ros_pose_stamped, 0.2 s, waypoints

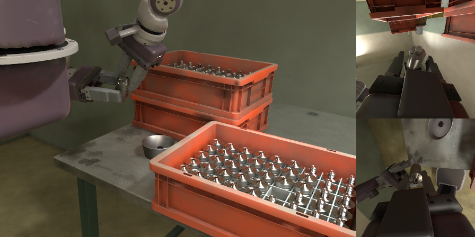R 467 36 251, 8 52 -85, 6 -85 -52, 35. L 467 56 224, 32 -95 -3, 91 30 28, 60. Camera -93 -479 446, 78 51 -36, 56 -83 3
right_pose: {position: {x: 0.4671, y: 0.0364, z: 0.2511}, orientation: {x: -0.961, y: -0.017, z: -0.048, w: 0.272}}
right_gripper: {position: 0.0347}
left_pose: {position: {x: 0.4674, y: 0.0562, z: 0.2242}, orientation: {x: 0.497, y: 0.518, z: -0.320, w: 0.618}}
left_gripper: {position: 0.0598}

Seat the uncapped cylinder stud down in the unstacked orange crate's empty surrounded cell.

right_pose: {position: {x: 0.4667, y: 0.0309, z: 0.2591}, orientation: {x: -0.961, y: -0.017, z: -0.049, w: 0.272}}
right_gripper: {position: 0.0249}
left_pose: {position: {x: 0.4647, y: 0.0618, z: 0.2242}, orientation: {x: 0.497, y: 0.518, z: -0.320, w: 0.618}}
